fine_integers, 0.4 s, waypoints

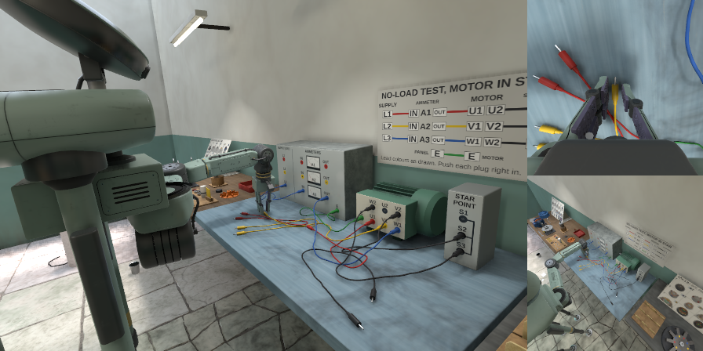R 694 395 30, 3 16 -99, 99 -15 0, 21. Base. Camera 142 -587 437, 49 84 -23, 85 -51 -8
69447,39513,3004,-22960,-19774,-1894,2125,0,0,0

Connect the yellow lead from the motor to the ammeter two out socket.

69201,38097,2196,-22951,-19776,-1914,2124,3,0,0
